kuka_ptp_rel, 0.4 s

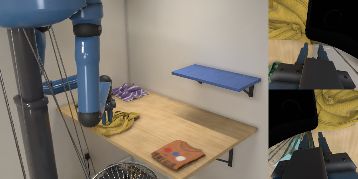R joints -42 -20 125 0 -105 -48, 250 -63 91, 0 0 -100, 100 0 0, 31. L joints -43 -19 124 0 -105 -47, 249 59 91, 0 0 -100, -100 0 0, 31. Torso joints 719. Base. Camera -616 -1298 815, 61 71 -34, 75 -66 -4

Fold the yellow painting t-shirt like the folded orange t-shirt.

R: PTP_REL {A1 5.34, A2 4.65, A3 -3.52, A4 -0.01, A5 -1.35, A6 -1.57}
L: PTP_REL {A1 0.75, A2 -0.21, A3 0.10, A4 0.64, A5 0.80, A6 -0.60}
